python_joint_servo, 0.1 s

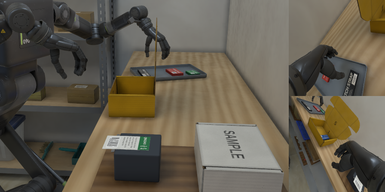R joints 46 65 -22 120 95 -73 -13, 414 -229 1023, 10 14 -99, 55 82 17, 25, tips 15 27 125, 21 67 125, 4 67 125, -13 67 121, -27 69 109. L joints 0 64 23 110 68 -79 4, 414 465 942, 0 -1 -100, -99 11 0, 72, tips 15 -3 125, 21 -91 125, 4 -91 125, -12 -91 122, -27 -89 109. Torso joints 271. Base. Camera 1046 -1102 1302, -38 87 -32, 91 40 1
right.servo_j([0.805, 1.126, -0.391, 2.090, 1.655, -1.277, -0.222])
right.gripper.move(0.025)
right.move_thumb(0.015, 0.027, 0.125)
right.move_index(0.021, 0.067, 0.125)
right.move_middle(0.004, 0.067, 0.125)
right.move_ring(-0.013, 0.067, 0.121)
right.move_little(-0.027, 0.069, 0.109)
left.servo_j([0.004, 1.121, 0.400, 1.928, 1.194, -1.374, 0.063])
left.gripper.move(0.072)
left.move_thumb(0.015, -0.003, 0.125)
left.move_index(0.021, -0.091, 0.125)
left.move_middle(0.004, -0.091, 0.125)
left.move_ring(-0.012, -0.091, 0.122)
left.move_little(-0.027, -0.089, 0.109)
torso.move(0.271)
base.move(0.000, 0.000, 0.000)

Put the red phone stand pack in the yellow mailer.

right.servo_j([0.806, 1.125, -0.392, 2.089, 1.654, -1.278, -0.222])
right.move_thumb(0.015, 0.027, 0.124)
right.move_ring(-0.013, 0.068, 0.122)
left.servo_j([0.102, 1.161, 0.286, 1.797, 0.970, -1.364, 0.381])
left.gripper.move(0.073)
left.move_little(-0.028, -0.093, 0.108)
